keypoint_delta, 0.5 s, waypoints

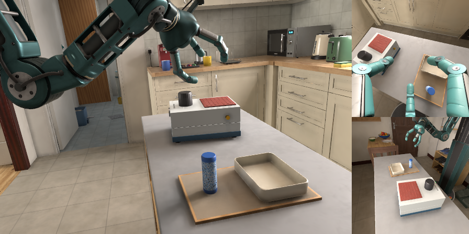R 70 60 649, 55 71 44, 13 46 -88, 85, tips 0 -51 152, 44 25 152, -44 25 152. Base. Camera 1178, -2 29 96, 100 8 0

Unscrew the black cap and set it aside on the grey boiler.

R500500500498498505501503498t500500500i500500499m500500499 B524502599
